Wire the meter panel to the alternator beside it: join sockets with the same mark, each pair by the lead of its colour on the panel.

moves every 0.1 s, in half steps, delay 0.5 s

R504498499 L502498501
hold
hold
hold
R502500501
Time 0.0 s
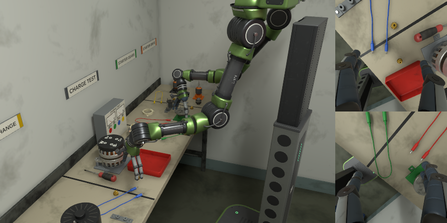C526 R518710669488599495454499589126t500425646i512574647m488574647e596639657 L454710526490600499445495583126t500575645i512426647m488426647e551649540

hold
R502498501
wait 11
Rt500501500i500499500m500499500 L504496501t500499500i500501500m500501500
R505492503501506504500t500509500i500491500m500491500 L509488510501502502500t500491500i500509500m500509500
R506484507502514506500t500512500i500488500m500488500 L514478521500504506500t500488500i500512500m500512500
R512474515501524510500t500511500i500489500m500489500 L523470540499510511500t500489500i500511500m500511500
R517462525501530512500t500510499i500490499m500490499 L531466556498516517500t500489500i500511500m500511500
R524450537500538515500t500511500i500489500m500489500 L540464574499522521500t500489500i500511500m500511500
R529436546501544518500t500511500i500489500m500489500 L548460591500526525500t500489500i500511500m500511500
R533424557501550520500t500512500i500488500m500488500 L554458604501528529500t500489500i500511500m500511500
R539416564502552522500t500511497i500489496m500489496 L561458614504532530500t500489497i500511496m500511496
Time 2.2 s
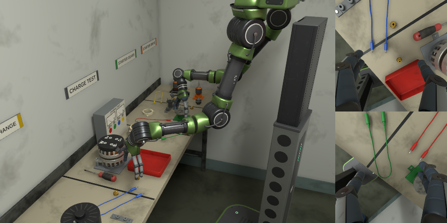C526 R518709670487599496456498590120t500431646i512568647m488568647e598640657 L454709527490599500445495583121t500570646i512432647m488432647e553650540

R541408572500556525500t500511492i500489491m500489491 L565462622505534528500t500489493i500511492m500511492
R544404573500558525500t500513485i500487485m500487485 L565464624505534526500t500488486i500513485m500513485
R546402573498558525500t500512487i500489488m500489488 L564468626506534523500t500488486i500512487m500512487
R546402573498558525500t500511491i500489492m500489492 L563470624507534521500t500489491i500511492m500511492
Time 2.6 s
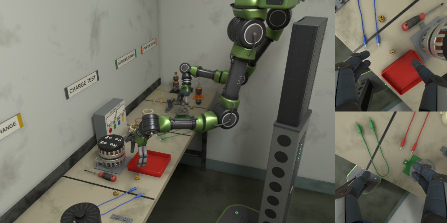C526 R521700676478597500479495598089t500446646i512552647m488552647e608645656 L460702540477597501457489590089t500554646i512447647m488447647e565653545

R547402570498558525500t500510496i500490497m500490497 L564472626506534517500t500489496i500510497m500510497
R547400570498558525500i500494499m500494499 L566472626505534513500t500490499i500506499m500506499
R547400570496556526500t500505500i500495500m500495500 L568474625504534507500t500494500i500505500m500505500
R549400570494556526500t500501500i500499500m500499500 L567474623502532501500t500497499i500502500m500502500
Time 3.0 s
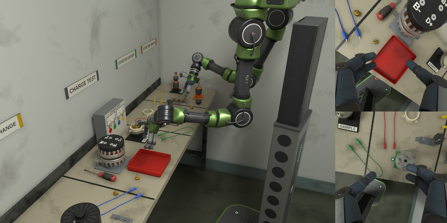C526 R527684689465593511514494599058t500461638i512536638m488536638e620650654 L471695562461592509479482596059t500539639i512463639m488463639e582654549

R549398568494554526500t500506497i500495498m500495498 L567476623501532496500t500491495i500508497m500508497
R551396567493554529500t500502500i500498500m500498500 L567474623498530492500t500497498i500502499m500502499
R550398566493550529500t500506498i500496499m500496499 L567474623495530489500t500493497i500505498m500505498
R549402562491548529500t500499502i500501501m500501501 L567470623490528486500t500504503i500499502m500499502
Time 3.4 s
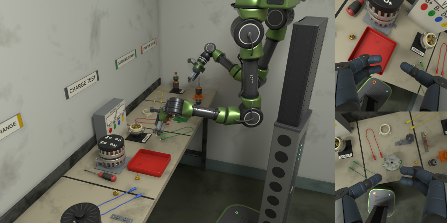C526 R535666702457587524549501587033t500474629i512524631m488524631e628652653 L482690586454586520502478598033t500525630i512475631m488475631e593653548

R544412557491540527500i500500501m500500501 L567470621487526483500
R540420552490536525500i500501501m500501501 L566468619485524481500
R536432544492528525500 L564470610483522482500
R530442538493524522500 L558470597483518484500i500499500m500499500
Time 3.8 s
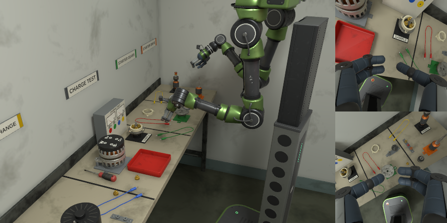C526 R544647715453581536575514565025t500479628i512520630m488520630e631652653 L495686608459587529521478595020t500518627i512481629m488481629e593653543

R525454531495518520500 L550472582486514485500
R521464524496514516500 L545474569486512487500
R514480513499508511500 L535480555489510488500
L528484542491508490500
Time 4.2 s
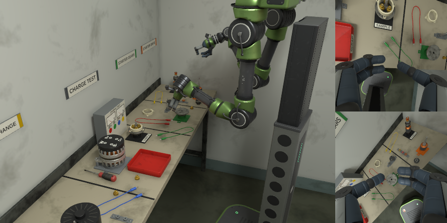C526 R551633725451576543585530544025t500479629i512520630m488520630e631652657 L505681628470591528533482593023t500521629i512480631m488480631e582654547

L516490523
R501498496500500500500 L508494508
hold
hold
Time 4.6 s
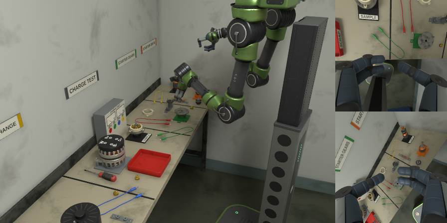C526 R557622733447571547585544529025t500478630i512521631m488521631e632651659 L517676647483597520542489590025t500522630i512480631m488480631e571653558

hold
hold
hold
hold
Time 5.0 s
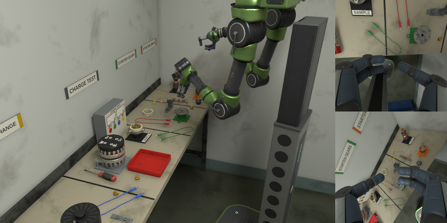C526 R557621734446569548584546528025t500478630i512521631m488521631e632651659 L520674653488598516545491589025t500522630i512479631m488479631e568652564

R501498496 L501498496
hold
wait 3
B502498502
B509491508
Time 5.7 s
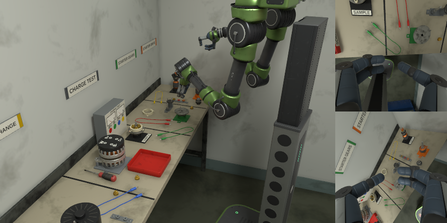C526 R557621734446570547584546528025t500478630i512521631m488521631e632651659 L520674653488598516545491589025t500522630i512479631m488479631e568652564

B519482517
B528473526
B536467532
R498506515 B542462537
B545459540
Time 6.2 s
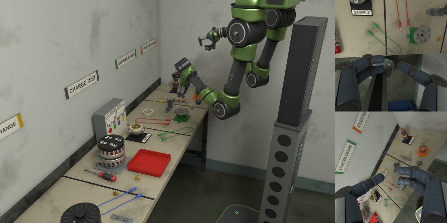C526 R557621734446570547584546528025t500478630i512521631m488521631e632651659 L520674653488598517545490589025t500522630i512479631m488479631e568652564

B545459540
B542461538
B538465535
B532471529
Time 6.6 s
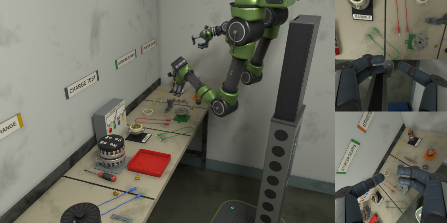C526 R544620743443569544582546534025t500478630i512521631m488521631e623651675 L513673659487598516538490592025t500522630i512479631m488479631e566652575

L504498491 B523479521
B513487513
hold
hold
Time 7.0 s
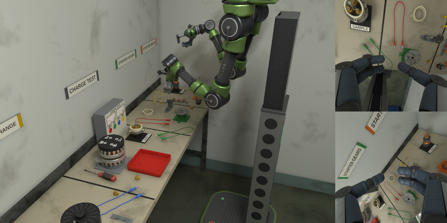C526 R518621760438570536577546543025t500478630i512521631m488521631e606651700 L497674672485598514527491596025t500522630i512479631m488479631e561652593

hold
hold
hold
hold
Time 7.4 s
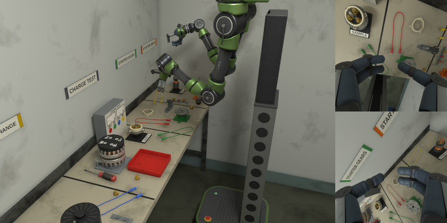C526 R503621765436570532574546548025t500478630i512521631m488521631e595651712 L489674677485598513521491597025t500522630i512479631m488479631e558652603

hold
hold
hold
hold
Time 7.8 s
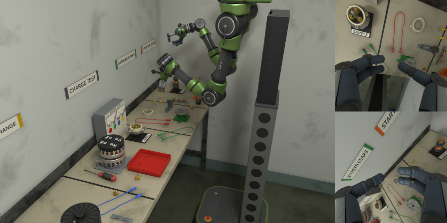C526 R504620763435569532574546549025t500478630i512521631m488521631e595651712 L490673675484598513520490597025t500522630i512479631m488479631e558652603

hold
hold
hold
R500506500e498506501 L500506500e498506501
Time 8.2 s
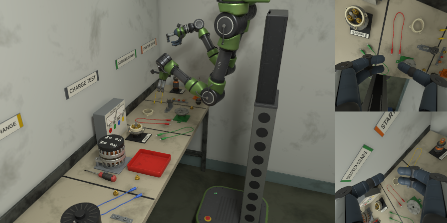C526 R503621765436570531574546549025t500478630i512521631m488521631e595651712 L488674677484598513520491597025t500522630i512479631m488479631e558652603

R501516498e500516500 L501516498e498516501
R503526497e500530500 L503528497e498530501
R503536497e498540501 L503538497e498540501
R503548497e500548500 L501548498e500546500
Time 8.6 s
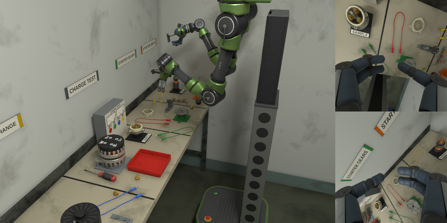C526 R503621764435570532574546549025t500478630i512521631m488521631e595651712 L489674676484598513520490597025t500522630i512479631m488479631e558652603

R501558498e505552495 L501558498e502550499
R501558498e505552495 L501558498e502550499
R501552498e501550498 L501552498e500550500
R501548498e498550501 L502548499e498548501
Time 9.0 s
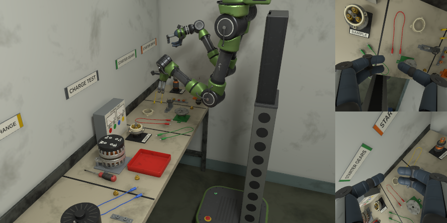C526 R503624765436570532574546549025t500478630i512521631m488521631e595654712 L489677676484598513520491597025t500522630i512479631m488479631e558655603

R501548498e498550501 L502548499e498548501
R501548498e500550500 L501548498e498548501
R501546498e498548501 L501546498e498548501
R501544498e497548503 L501544498e498548501
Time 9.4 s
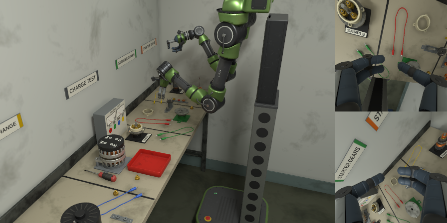C526 R503632765436570532574546549025t500478630i512521631m488521631e596663711 L489685676484598513520490597025t500522630i512479631m488479631e559664603

R503546497e499548502 L501546498e498548501
R504548499e500550500 L501548498e498548501
R502546499e498548501 L501548498e498548501
R501546498e498548501 L502548499e498548501
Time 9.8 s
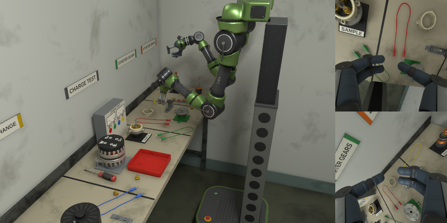C526 R503643765435570532574546549025t500478630i512521631m488521631e596672711 L489696676484598513520490597025t500522630i512479631m488479631e559673603

R501544498e497548503 L502544499e499548502
R501548498e500550500 L502548499e498550501
R501546498e499550502 L501546498e498550501
R501548498e498550501 L501548498e498550501
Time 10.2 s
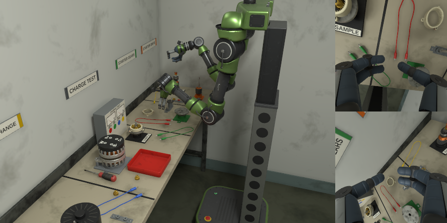C526 R503652765436570532574546549025t500478630i512521631m488521631e596681711 L489705676484598513520490597025t500522630i512479631m488479631e559682603

R501548498e498550501 L501548498e498550501
R501548498e498550501 L501548498e498550501
R501548498e498550501 L501548498e498550501
R501542498e497548503 L501544498e497550503
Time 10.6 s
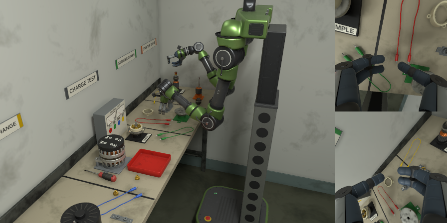C526 R503660765436570532574546549025t500478630i512521631m488521631e596689711 L489713676484598513520490597025t500522630i512479631m488479631e558690603

R502534499e492546508 L502536499e495548503
R502522499e494534508 L502524499e495534503
R502512499e495518505
hold
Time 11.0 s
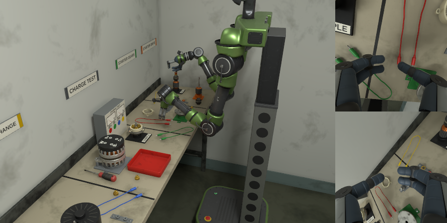C526 R503670765436570532574546549025t500478630i512521631m488521631e596699711 L489723676484598513520490597025t500522630i512479631m488479631e558700603

R503500497
hold
hold
R501500498
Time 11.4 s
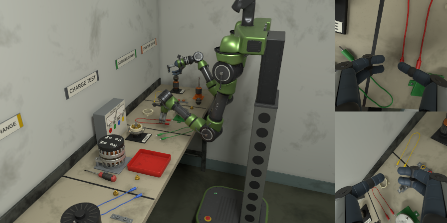C526 R503676765435570532574546549025t500478630i512521631m488521631e595707712 L489730676484598513520490597025t500522630i512479631m488479631e558708603

hold
L504494507500502500500
L507486521499504498500
L512474538499508496500
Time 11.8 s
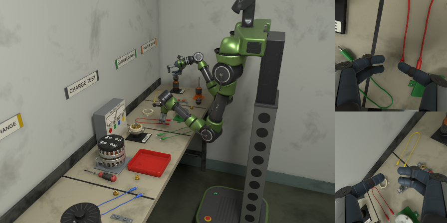C526 R503677765435570532574546549025t500478630i512521631m488521631e595708712 L489730676484598513520490597025t500522630i512479631m488479631e558709603

L515468550497510495500
L519462563494512491500
L521464573491512488500
L523476573486510485500
L521496567483508484500
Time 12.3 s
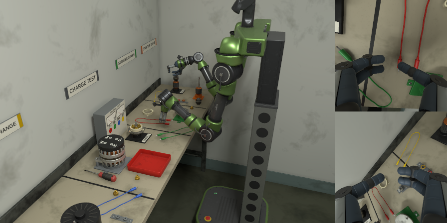C526 R503677765436570532574546549025t500478630i512521631m488521631e595708712 L490729679485598513522491597025t500522630i512479631m488479631e557709604

L516518545484504486500
L511534526489502490500
L506536509
L504532499
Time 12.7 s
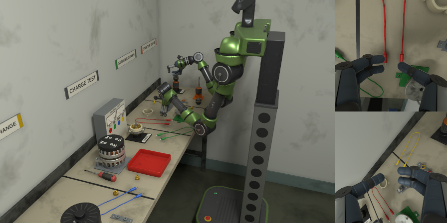C526 R503677765436570532574546549025t500478630i512521631m488521631e595708712 L493723691492599509528494596025t500522630i512479631m488479631e550705613

L501520496
hold
hold
hold
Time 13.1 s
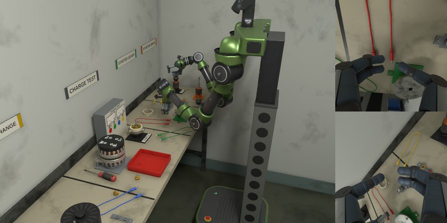C526 R503677765436570532574546549025t500478630i512521631m488521631e595708712 L496726699500600500530500595025t500522630i512479631m488479631e545701622

hold
hold
hold
L502512499500498500500
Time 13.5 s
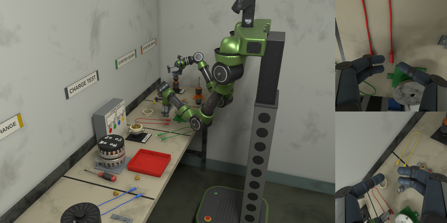C526 R503677765436570532574546549025t500478630i512521631m488521631e595708712 L496730699500600500530500595025t500522630i512479631m488479631e546702622

L502524499500496500500
L502536499500494500500
L501540498502494499500
L501540498
L501534498501498502500
L501526498
L501520498
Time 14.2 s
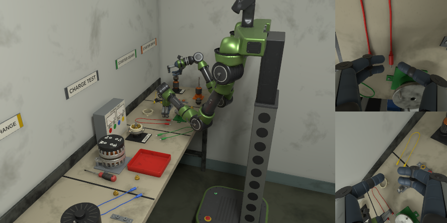C526 R503677765436570532574546549025t500478630i512521631m488521631e595708712 L496732699500600500529500596025t500522630i512479631m488479631e546702621

L501516498
L501512498
hold
hold
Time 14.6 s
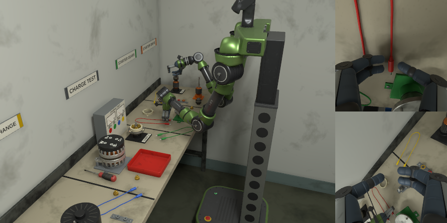C526 R503677765436570532574546549025t500478630i512521631m488521631e595708712 L496739699500600500527500596025t500522630i512479631m488479631e548703619

hold
Lt500496501i500505500m500505500
L501506496
Li500505500m500505500
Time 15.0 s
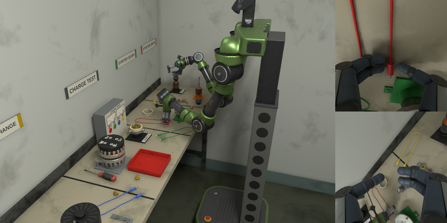C526 R503677765435570532574546549025t500478630i512521631m488521631e595708712 L496742699499600500527500596025t500521629i512479631m488479631e548703619

Lt500496501i500505500m500505500
Lt500496501i500505500m500505500
Lt500496501i500505500m500505500
Lt500496501i500505500m500505500
Lt500501501i500505500m500500499
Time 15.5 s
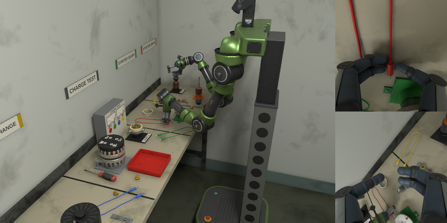C526 R503677765435570532574546549025t500478630i512521631m488521631e595708712 L496742699500600501527499596018t500518629i512483631m488483631e548703619

Lt500499500i500502499m500502499
L501508496t500494497i500505497m500506497
Lt500490494i500507495m500509495
Lt500489494i500508495m500509495
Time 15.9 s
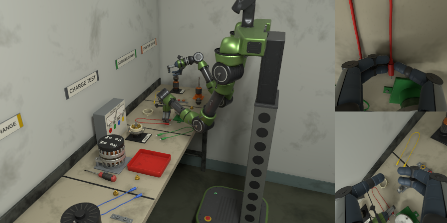C526 R503677765435570532574546549025t500478630i512521631m488521631e595708712 L496742699500600501527500596009t500514629i512488631m488488631e548703619

L501500496
L501492496
L501480496
L501466498
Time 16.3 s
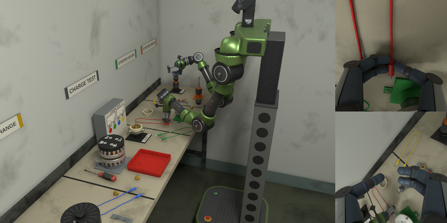C526 R503677765435570532574546549025t500478630i512521631m488521631e595708712 L496742699500600500527500596006t500513628i512490631m488489630e548703619

L501454498
L501446498
L501452498
L501470498
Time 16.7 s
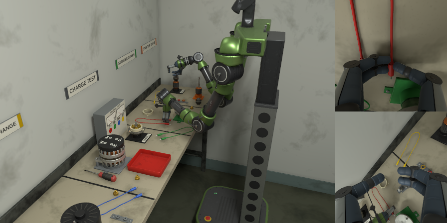C526 R503677765436570532574546549025t500478630i512521631m488521631e595708712 L496742699500600500527500596005t500512627i512491630m488489630e548703619

hold
hold
hold
L501490479
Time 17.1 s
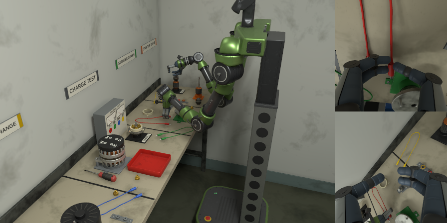C526 R503677765435570532574546549025t500478630i512521631m488521631e595708712 L496733699499600500527500596005t500512627i512491630m488489630e547703620

L501482456
L503480425501506504500
L504482404499514513500
L506486397496532532500
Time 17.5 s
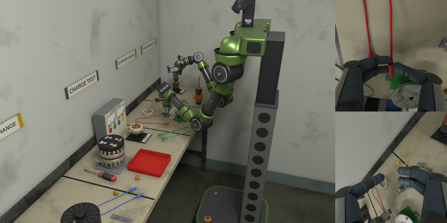C526 R503677765436570532574546549025t500478630i512521631m488521631e595708712 L496731699500600500527500596005t500512627i512491630m488489630e547702621

L507490401494552549500
L507492409488566559500
L507494416485570560500
L506494420480572557500
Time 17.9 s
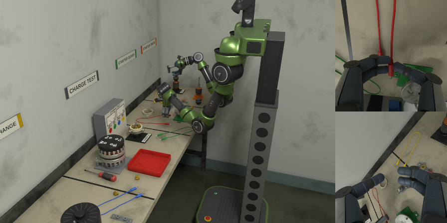C526 R503677765435570532574546549025t500478630i512521631m488521631e595708712 L496729690498600500529500596005t500512627i512491630m488489630e548704617

L505496422475572554500
L503496425470574551500
L502496427467572550500
L500494430465572546500
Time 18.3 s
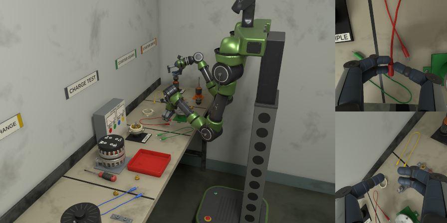C526 R503677765435570532574546549025t500478630i512521631m488521631e595708712 L496727674473596501551513585005t500512627i512491630m488489630e559709605

L500494430460572544500
L500494430457572540500
L498494430454570537500
L497494433451570533500
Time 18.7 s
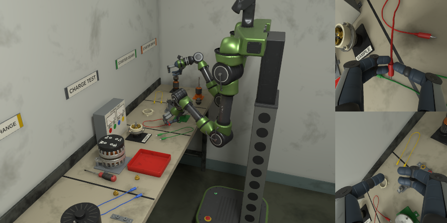C526 R503677765435570532574546549025t500478630i512521631m488521631e595708712 L496726660443582508573545551005t500512627i512491630m488489630e571711594

L495494433448568532500
L495492433445568529500
L495490433444566525500
L493490432441566519500
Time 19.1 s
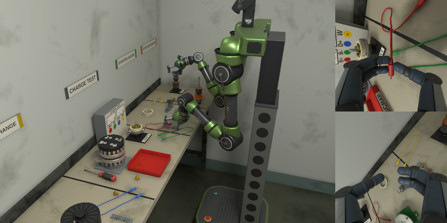C526 R503677765435570532574546549025t500478630i512521631m488521631e595708712 L496725648429567520569572503005t500512627i512491630m488489630e582710584

L491490432438564514500
L488490431437562510500
L486488429435560504500
L483486428435558496500
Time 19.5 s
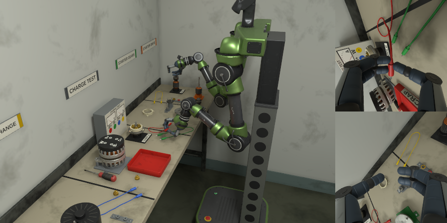C526 R503677765435570532574546549025t500478630i512521631m488521631e595708712 L494723634428561533540576448005t500512627i512491630m488489630e591708578

L479484429433554488500
L473482428431550481500
L467482428428544471500
L459480430428534461500
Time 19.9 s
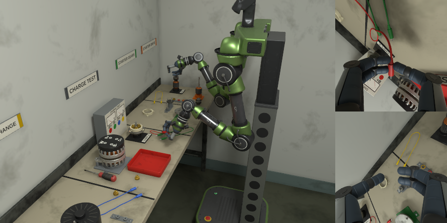C526 R503677765436570532574546549025t500478630i512521631m488521631e595708712 L492721622437568537505551414005t500512627i512491630m488489630e597706578

L448476433426524453500
L425472443431514450500
L402468457438504454500
L371466488461500469500
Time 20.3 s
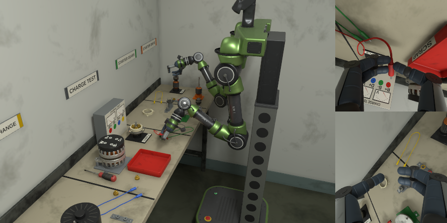C526 R503677765436570532574546549025t500478630i512521631m488521631e595708712 L488719609454586523476513404005t500512627i512491630m488489630e591708584

L349468523
L341476558495500497500
L347484581
L365494593
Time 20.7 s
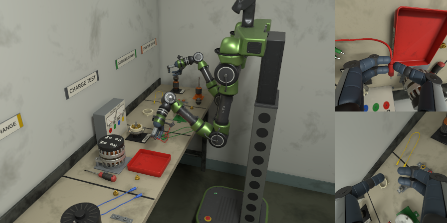C526 R503677765436570532574546549025t500478630i512521631m488521631e595708712 L480716597478597491462483409005t500512627i512491630m488489630e567710594

L383504592
L410522577
L432536557
L457544534
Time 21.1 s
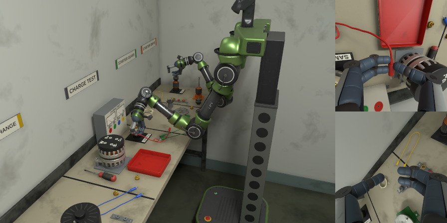C526 R503677765436570532574546549025t500478630i512521631m488521631e595708712 L451710601493596474459473413005t500512627i512491630m488489630e537703604

L473542517
L487530507
hold
hold
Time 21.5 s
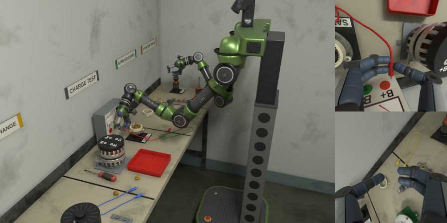C526 R503677765436570532574546549025t500478630i512521631m488521631e595708712 L432711615493596473459473413005t500512627i512491630m488489630e519691614

hold
hold
hold
hold
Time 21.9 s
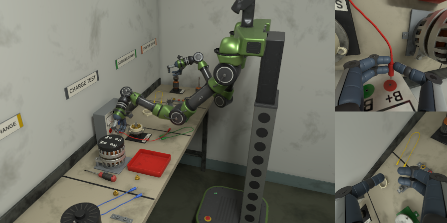C526 R503677765436570532574546549025t500478630i512521631m488521631e595708712 L425719619492596474459473413005t500512627i512491630m488489630e515687616

L494496502
L489496505499502502500
L485496506
L487498505
L489498505
L491498504
